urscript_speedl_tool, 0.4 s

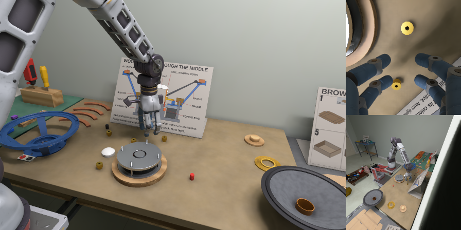R -72 429 728, 0 100 0, -41 -1 91, 34, tips 18 -25 147, 18 25 146, -18 25 147, -18 -25 146. Base. Camera 488, 2 45 89, 100 -5 0

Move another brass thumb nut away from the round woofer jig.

speedl(in_tool([0.086, 0.016, 0.034, 0.02, -0.02, 0.00]), a=5)
rq_move(186)
set_thumb([0.000, 0.000, 0.000])
set_index([0.000, 0.000, 0.000])
set_middle([0.000, 0.000, 0.000])
set_ring([0.000, 0.000, 0.000])
set_base([0.000, 0.000, 0.000])
